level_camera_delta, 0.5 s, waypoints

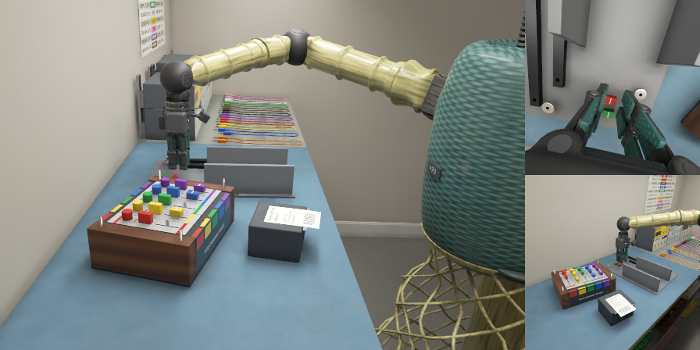R -214 445 1164, 0 100 0, -3 0 -100, 25. Base. Camera 511, 2 38 93, 100 -4 0

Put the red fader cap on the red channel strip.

R500516501500497501500 B500500500
